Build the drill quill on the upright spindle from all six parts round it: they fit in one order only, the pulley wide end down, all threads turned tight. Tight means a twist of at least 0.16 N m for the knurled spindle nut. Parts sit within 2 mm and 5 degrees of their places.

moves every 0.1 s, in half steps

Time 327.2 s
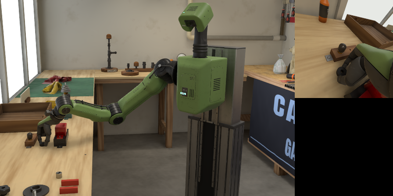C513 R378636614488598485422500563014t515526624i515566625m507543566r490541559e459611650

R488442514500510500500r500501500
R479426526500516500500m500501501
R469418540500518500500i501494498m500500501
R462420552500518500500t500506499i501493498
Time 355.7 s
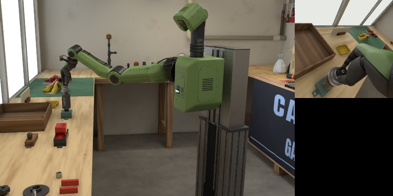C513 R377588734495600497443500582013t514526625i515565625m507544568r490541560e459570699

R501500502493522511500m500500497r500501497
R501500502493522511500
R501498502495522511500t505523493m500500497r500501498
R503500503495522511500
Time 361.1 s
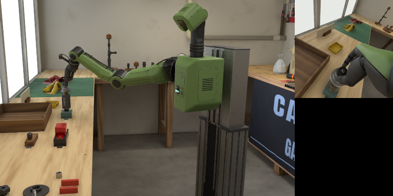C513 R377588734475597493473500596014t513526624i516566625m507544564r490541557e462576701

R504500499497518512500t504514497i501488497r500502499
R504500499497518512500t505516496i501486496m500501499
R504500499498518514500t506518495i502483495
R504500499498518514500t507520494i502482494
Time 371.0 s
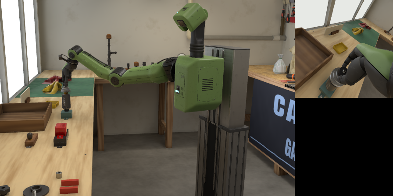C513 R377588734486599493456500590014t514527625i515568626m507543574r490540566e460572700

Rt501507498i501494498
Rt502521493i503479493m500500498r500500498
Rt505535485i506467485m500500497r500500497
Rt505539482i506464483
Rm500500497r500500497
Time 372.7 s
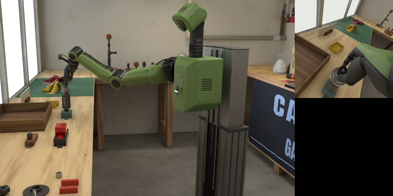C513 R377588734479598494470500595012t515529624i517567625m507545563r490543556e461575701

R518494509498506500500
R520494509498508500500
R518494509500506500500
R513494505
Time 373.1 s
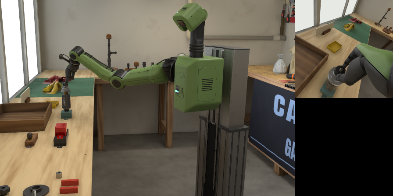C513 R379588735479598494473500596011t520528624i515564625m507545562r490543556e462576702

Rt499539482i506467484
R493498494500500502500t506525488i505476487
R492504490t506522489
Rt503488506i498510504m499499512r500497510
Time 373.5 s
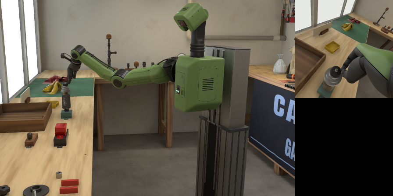C513 R381587736478597494474500597000t512546619i517553622m507545562r490543556e463575703

R494504492t504500501i500497499m499499510r500497509
R501500496500504500500t503488505i499507503m499499509r500498509
R504500501500506500500t502490503i499506502m500500502
R501500502t502488503i499507502m500500502
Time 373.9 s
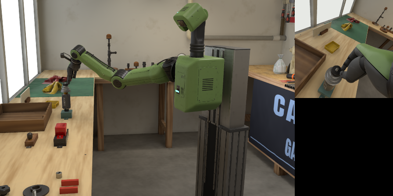C513 R381587735478597495476500597000t514538623i516558625m506543573r490540566e463576703

R501500502t502491502i499505502
R501500502t502494501
R504496501500502500500t500496500i499503500 B500500500
R520478511499512504500t500490499i500510499
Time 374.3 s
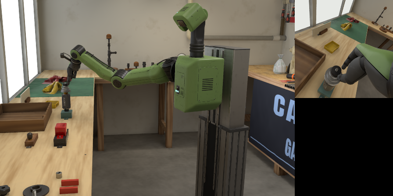C513 R382587735478597495477500597010t516529625i515564626m506543574r490540566e463576703

R539458526498524508500t499483499i500518499
R542446536499528512500t499481500i500521500
R536444536498526516500
R530446535500524516500
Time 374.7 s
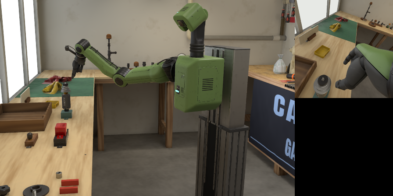C513 R389576742469595499495500600039t515510625i515584626m506543574r490540566e465573708

R525448531500520516500
R521460524501516513500
R514474516500510508500
R506488508
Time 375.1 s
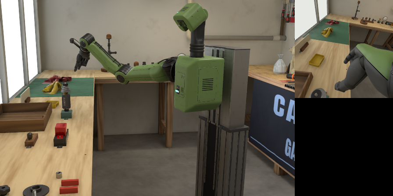C513 R393567748460592503508500600042t515508625i515586626m506543574r490540566e468570712

hold
R500500498500500500500
R500500498
hold
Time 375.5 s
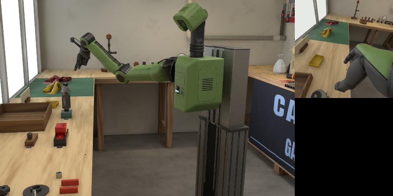C513 R393566748460591503508500600042t515508625i515586626m506543574r490540566e468570712

hold
hold
hold
hold
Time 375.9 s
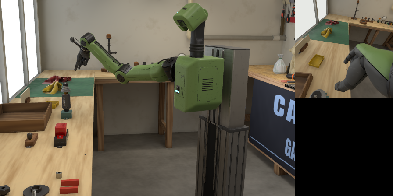C513 R393566748460591503508500600042t515508625i515586626m506543574r490540566e468570712

done
